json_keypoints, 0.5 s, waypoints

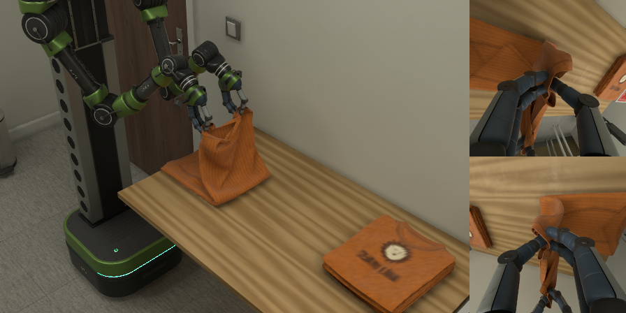R 600 45 1053, 32 2 -95, -95 -5 -32, 0, tips 0 -8 146, 12 5 147, -12 5 146. L 600 209 1053, 31 8 -95, 92 24 32, 0, tips 0 9 146, 12 -7 146, -12 -5 147. Base. Camera 1893 -1016 2109, -60 56 -58, 68 73 0
{"right": {"points": [562.3, 42.6, 1167.0, 609.9, 45.1, 1056.3, 590.9, 44.0, 1050.0], "thumb": [0.0, -7.6, 145.8], "index": [11.5, 5.3, 147.2], "middle": [-11.5, 4.5, 146.2]}, "left": {"points": [563.5, 199.2, 1166.5, 609.5, 211.3, 1055.9, 591.1, 206.4, 1049.6], "thumb": [0.0, 8.7, 145.5], "index": [11.5, -7.1, 146.1], "middle": [-11.5, -5.1, 146.6]}, "base": [0.0, 0.0, 0.000]}

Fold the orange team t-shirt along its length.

{"right": {"points": [506.3, 40.6, 1146.7, 567.7, 43.6, 1043.2, 549.7, 42.6, 1034.4], "thumb": [0.0, 14.3, 133.8], "index": [11.5, -12.6, 138.3], "middle": [-11.5, -11.3, 138.3]}, "left": {"points": [507.5, 197.7, 1146.6, 567.5, 213.3, 1043.4, 550.2, 208.7, 1034.6], "thumb": [0.0, -12.6, 134.2], "index": [11.5, 8.8, 139.2], "middle": [-11.5, 11.4, 138.2]}, "base": [-0.2, -0.1, 0.000]}
